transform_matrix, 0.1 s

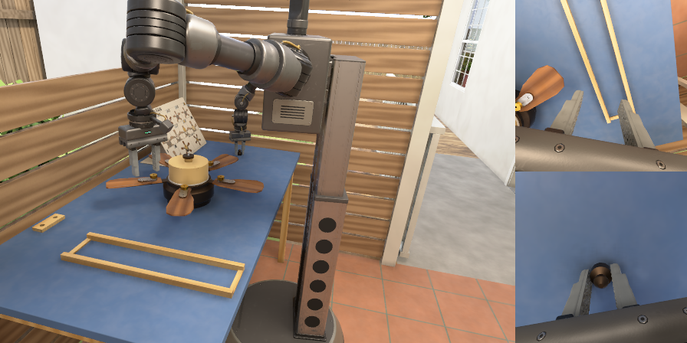R 289 -634 777, 0 0 -100, 90 43 0, 26. L 425 349 1066, 0 0 -100, 65 76 0, 48. Base. Camera 80 1183 1436, 5 -92 -39, -100 -8 6
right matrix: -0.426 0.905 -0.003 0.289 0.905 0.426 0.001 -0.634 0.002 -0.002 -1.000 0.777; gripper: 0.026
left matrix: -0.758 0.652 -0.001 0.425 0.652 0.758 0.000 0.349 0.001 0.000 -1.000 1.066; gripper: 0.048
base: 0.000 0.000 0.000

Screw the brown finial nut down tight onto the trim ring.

right matrix: -0.473 0.881 -0.004 0.291 0.881 0.473 0.001 -0.628 0.003 -0.003 -1.000 0.808; gripper: 0.015
left matrix: -0.758 0.652 0.000 0.425 0.652 0.758 0.000 0.350 0.000 0.000 -1.000 1.066
